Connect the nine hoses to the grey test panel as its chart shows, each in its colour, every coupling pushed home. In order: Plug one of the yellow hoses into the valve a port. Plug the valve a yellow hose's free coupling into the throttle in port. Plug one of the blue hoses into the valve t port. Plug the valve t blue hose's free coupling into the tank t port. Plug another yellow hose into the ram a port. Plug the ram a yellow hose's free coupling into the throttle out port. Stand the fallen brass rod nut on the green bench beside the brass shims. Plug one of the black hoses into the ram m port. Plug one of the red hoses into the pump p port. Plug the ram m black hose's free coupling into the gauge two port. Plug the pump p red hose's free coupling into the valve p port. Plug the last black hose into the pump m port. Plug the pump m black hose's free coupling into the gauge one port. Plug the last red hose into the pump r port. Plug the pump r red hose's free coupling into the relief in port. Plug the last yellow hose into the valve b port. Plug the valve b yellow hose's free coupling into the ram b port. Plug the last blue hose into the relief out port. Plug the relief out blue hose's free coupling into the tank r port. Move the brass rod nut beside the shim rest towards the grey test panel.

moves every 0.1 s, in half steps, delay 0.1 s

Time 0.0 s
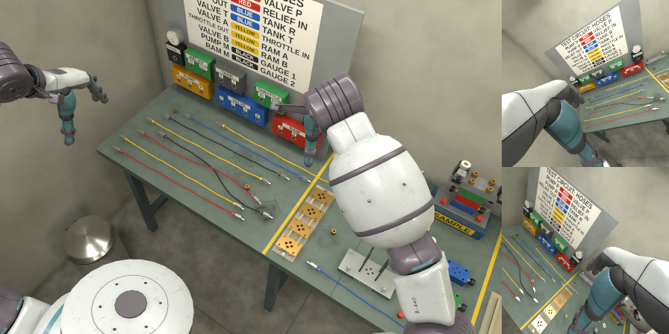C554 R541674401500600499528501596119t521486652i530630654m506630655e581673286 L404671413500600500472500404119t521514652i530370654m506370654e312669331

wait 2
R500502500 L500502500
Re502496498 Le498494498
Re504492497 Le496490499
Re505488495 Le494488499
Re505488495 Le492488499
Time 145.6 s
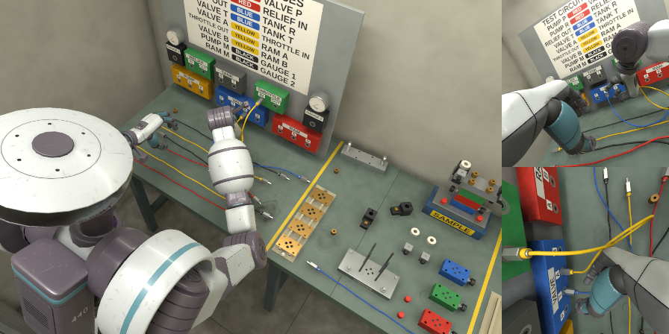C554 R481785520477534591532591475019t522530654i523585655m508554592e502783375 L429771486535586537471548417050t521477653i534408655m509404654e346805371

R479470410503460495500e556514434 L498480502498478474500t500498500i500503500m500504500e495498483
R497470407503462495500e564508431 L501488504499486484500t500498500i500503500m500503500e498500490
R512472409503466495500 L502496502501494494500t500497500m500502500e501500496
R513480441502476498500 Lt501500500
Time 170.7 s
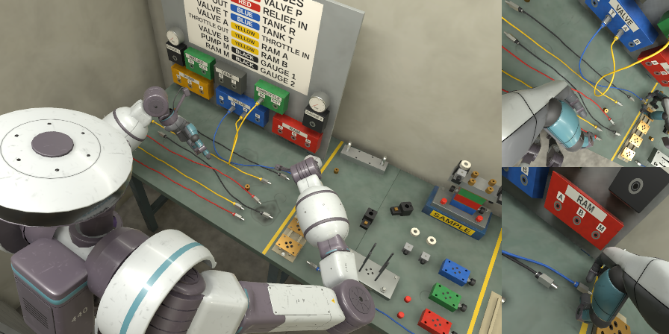C554 R559815466502600503546497589015t525533633i526584635m508554593e565754327 L465775468566540436505413451019t521469653i522413655m508446593e342782437

R500512500 Lt501496499i501506499
R500512500 Lt501500500i500501500
R500512500 Lt500499500i500502500
R500512500 Lt501488497i502512497m500500498
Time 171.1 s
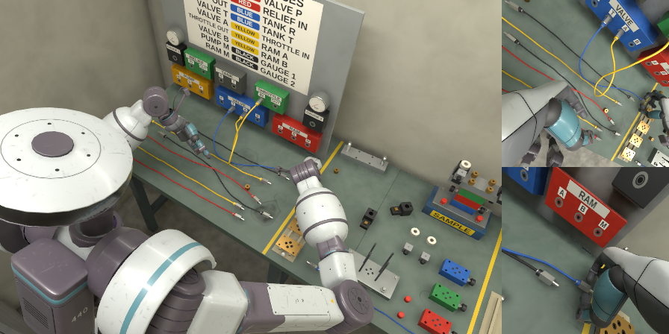C554 R559817466502600503546497589015t525533633i526584635m508554593e564755327 L465775468566540436505413451015t522467653i523418654m508446593e342782437

R498512500 Lt499500500i500500501m500500501
R500500500 Lt499502501i499496501m500500501
Rt500499501
hold
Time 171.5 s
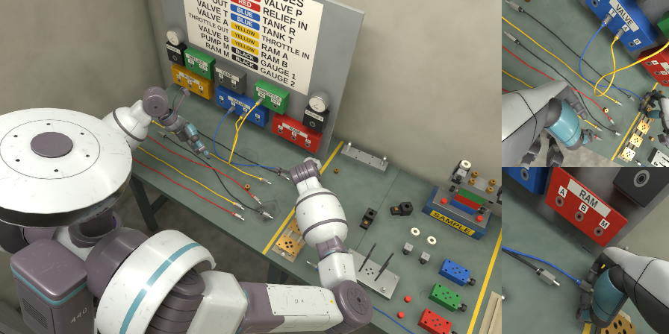C554 R559818466502600503546497589015t524534633i526584635m508554593e564756327 L465775467566540436505413451012t521465653i523419655m508446593e342782437

hold
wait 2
Rt500503500i501497500
R500500500500502500500t500505500i501495500
hold
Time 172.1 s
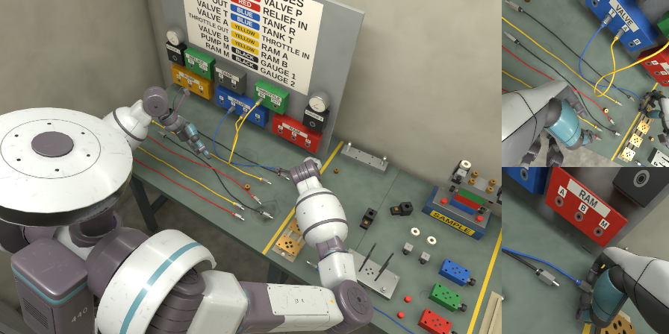C554 R559818466502600503546497589015t524533633i526583635m508554593e564755327 L465775468566540436505413451015t521467653i523417655m508446593e342782437

R500500500500500500500i500495500
R500500500i500495500
Rt500501500i500495500
Rt500502500i501495500
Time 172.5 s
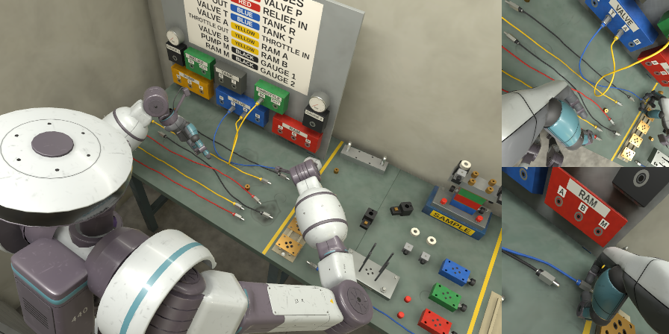C554 R559818466502600503547497588007t524538633i526577635m508554593e564756327 L465775468566540436505413451015t521467653i523417655m508446593e342782437

Rt500503500i501495500
Rt500501499i500498499
Rt501505497i501496497m500500497
Rt501509496i501492495m500499496
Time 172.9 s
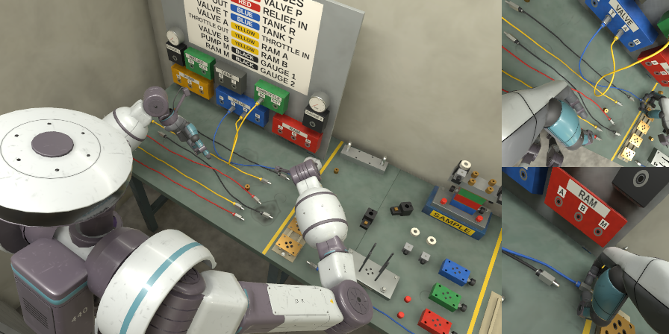C554 R559817466502600503547497588004t524539634i527573636m508554593e564756327 L465775468566540436505413451015t521467653i523417655m508446593e342782437

Rt501509496
Rt501510496i502491496m500500496
Ri502491496m500500496
Rt501508498i501492497m500500496
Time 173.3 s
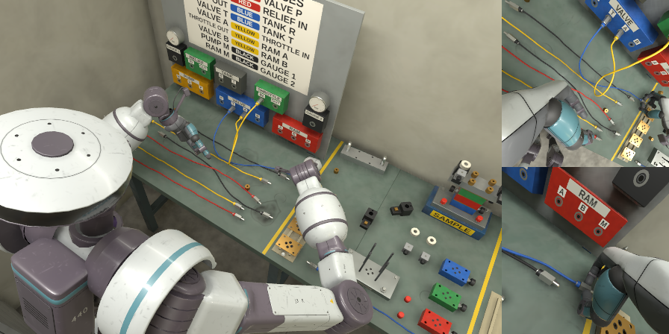C554 R559817466502600503547497588001t524541632i527572634m508553588e564756327 L465775468566540436505413451015t521467653i523417655m508446593e342782437

Rm500500496
Rt501508497i501491496m501500496
hold
Rm500501497
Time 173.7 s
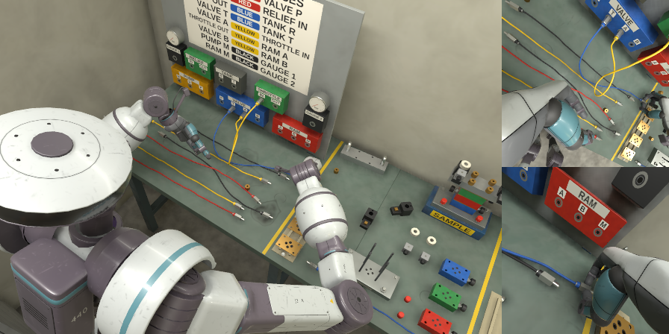C554 R559817466502600503547497588001t524542632i527572635m509554583e564755327 L465775468566540436505413451015t521467653i523417655m508446593e342782437

R500502500
R500490500
R500474500m500501498
R500456500
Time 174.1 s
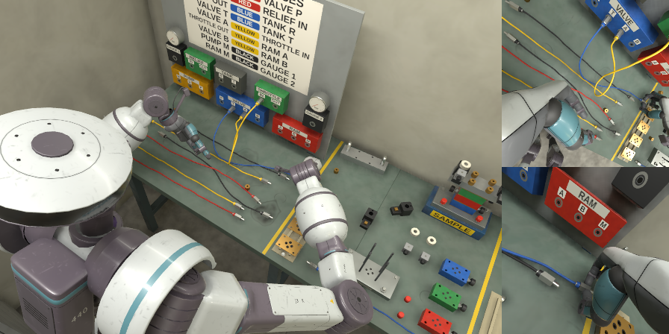C554 R559816466502600502547497588001t524542632i527572635m509554580e564755327 L465775468566540436505413451015t521467653i523417655m508446593e342782437

R494446499502498500500
R473446494504496499500
R447452488508494499500
R433462484512490496500e504498477
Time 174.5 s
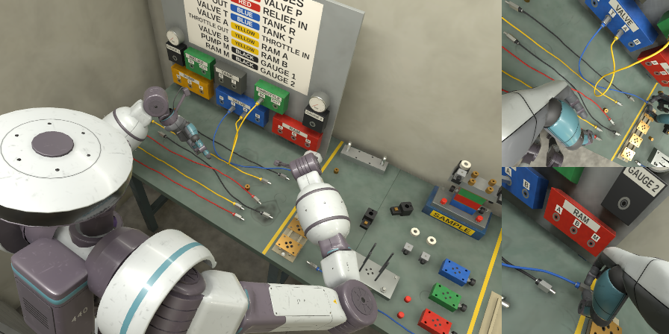C554 R558807466502600504546496589001t524541632i527572635m509555578e566753326 L465775468566540436505413451015t521467653i523417655m508446593e342782437

R426466483512488496500
R424470484514488496500
R422476484514488498500
R420482482516488497500
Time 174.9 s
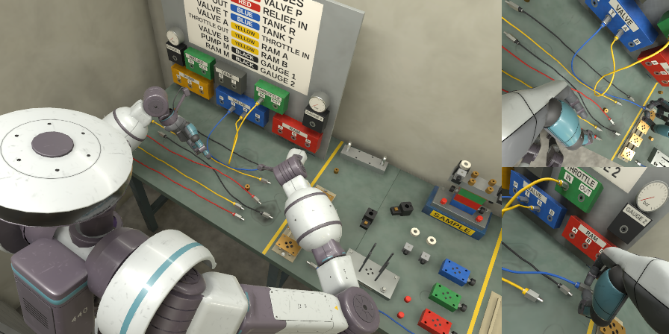C554 R541798462505599514538485591001t524541632i527572635m509555578e566753321 L465775468566540436505413451015t521467653i523417655m508446593e342782437

R421482484517486495500
R420484482517486495500e490516477
R420484482517486495500
R420486482518486497500
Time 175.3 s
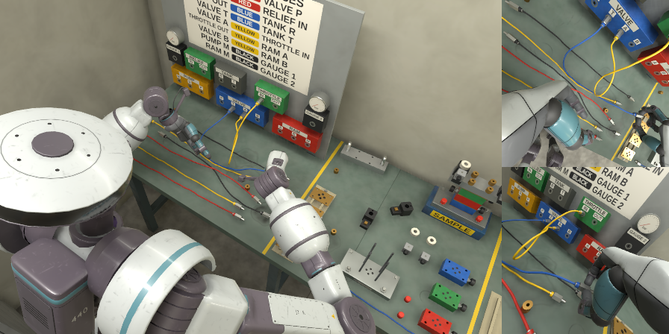C554 R527794459506597525530474592001t524541632i527572635m509555578e564758316 L465775468566540436505413451015t521467653i523417655m508446593e342782437

R420488482516484497500 L502502498
R421484484517484495500 L514506488
R422484484517486495500e481524485 L528514475
R422488482517486495500e479526485 L545522462502498500500
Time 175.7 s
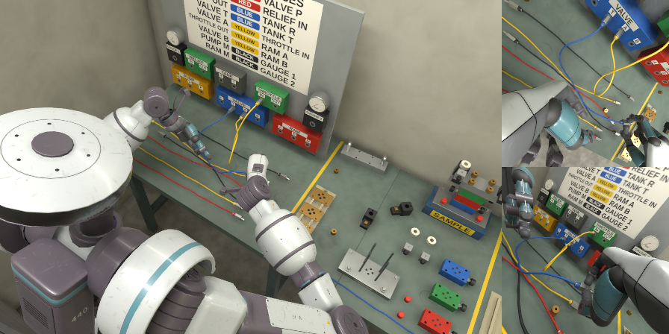C554 R507790456506592540517460590001t524541632i527572635m509555578e560763312 L466775467566540436505413451015t521467653i523417655m508446593e343783436

R426486483517486495500e477526485 L552526457
R439490486514488498500e480524489 L547524462
R456492491510492498500e485516492 L532516473
R475498496 L516510485
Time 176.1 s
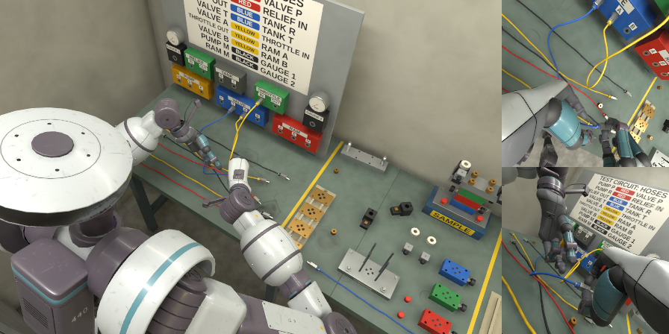C554 R493787453505587550508450586001t524541632i527572635m509555578e555768309 L475779459566540437505414450015t521467653i523417655m508446593e349787434

R492498499502498500500
L500502500
hold
hold
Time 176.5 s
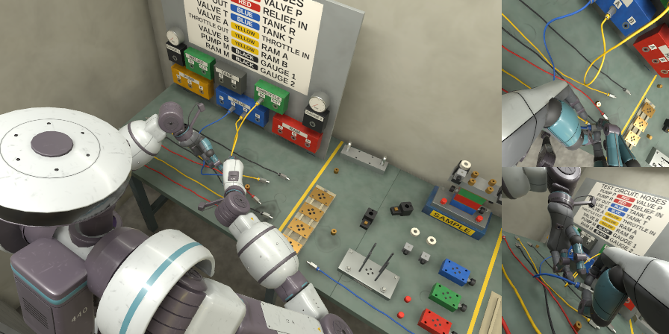C554 R489786452504585553506447585001t524541632i527572635m509555578e554769308 L478781457566540437505414450015t521467653i523417655m508446593e350787433

Rt503508497 L504502497499498496500
L507506495499496492500
L512510488498494488500
L518510483498494488500
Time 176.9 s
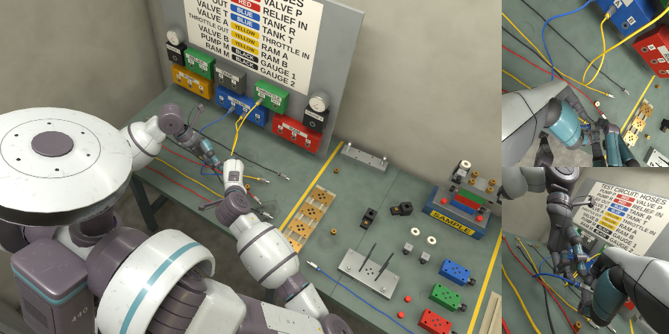C554 R489786452503585553506447585002t525541632i527571635m509555578e554769308 L479782456568538438503413450015t521467653i523417655m508446593e350789431

L520510483
L518508485
L511506492
hold
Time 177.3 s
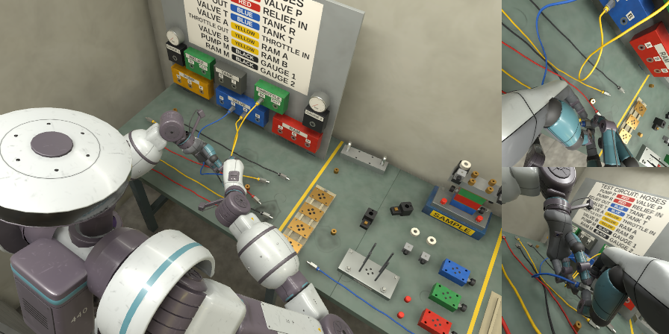C554 R489786452504585553506447585002t525541632i527571635m509555578e554769308 L483784453572534439500413451015t521467653i523417655m508446593e351792426

hold
L500500498
hold
hold
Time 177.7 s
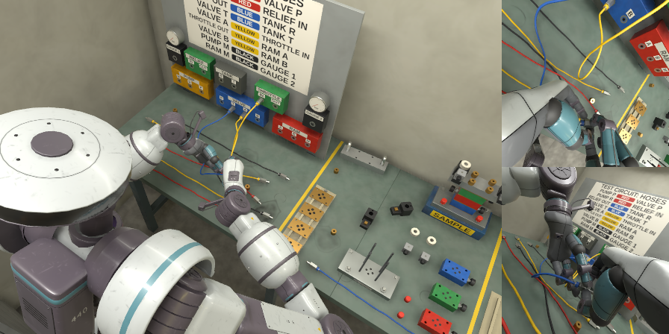C554 R489786452503585553506447585002t525541632i527571635m509555578e554769308 L484784453572534439500413451015t521467653i523417655m508446593e351792426

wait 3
Lt500495500i500504500
Lt501493500i501506500
Lt500494500i501506500
Lt500495500i501506500
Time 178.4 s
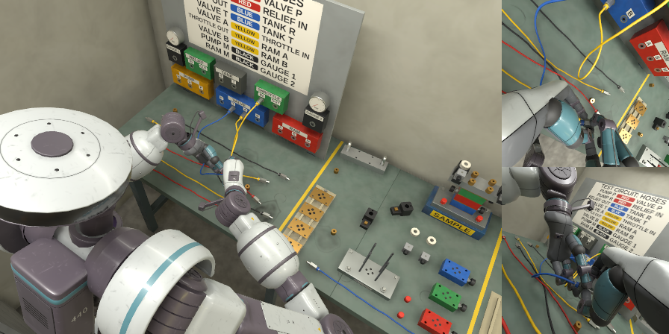C554 R489786452503585553506447585002t525541632i527571635m509555578e554769308 L484784453572534439500413451012t521465654i523418655m508446593e351792426

Lt500495500i501506500
Lt500495500i500501500
Lt500495500
Lt500495498i501507498m500500499
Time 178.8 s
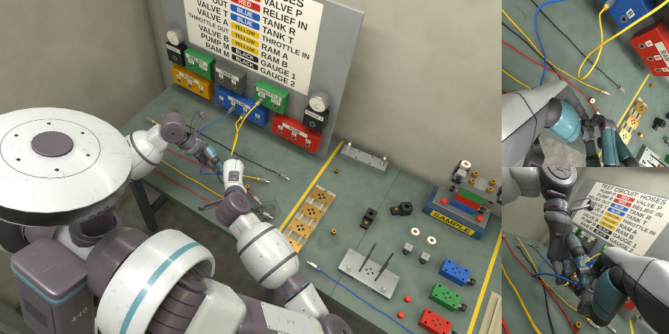C554 R489786452503585553506447585002t525541632i527571635m509555578e554769308 L484784453572534439500413451003t522458654i524424656m508446593e351792426

Lt501487495i502517495m500500497
Lt502479492i504525491m500501496
Lt502477492i504525491m500500496
Lm501500496
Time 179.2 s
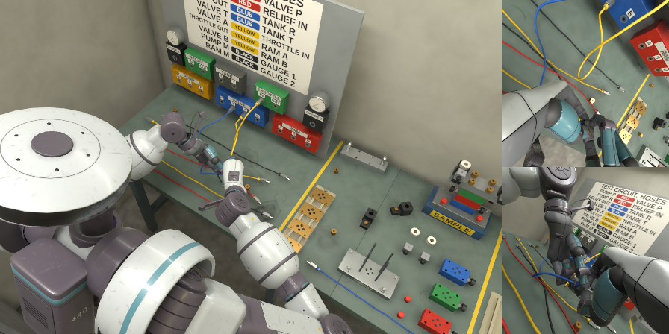C554 R489786452503585553506447585002t525541633i527571635m509555578e554769308 L484784453572534439500413451000t521457653i524426655m508446591e351792426

Lm501500496
Lm500500496
Rt500508497i502491495 Lm500500496
Rt500504499i501495498
